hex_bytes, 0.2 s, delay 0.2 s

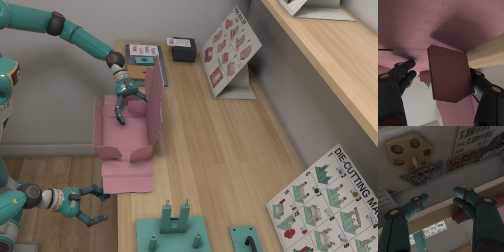R -147 953 757, 80 51 33, -16 -34 93, 48, tips 0 -33 145, 12 32 146, -12 32 147. L -88 870 1135, 45 55 -71, 88 -13 45, 99, tips 0 58 145, 12 -57 147, -12 -58 147. Base. Camera 1723, 8 62 78, 99 -13 0

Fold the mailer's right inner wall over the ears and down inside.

6CE88C7567E682383E9E38008008008008008008008008008008008008008008003AF800800800800800800800800800800800800
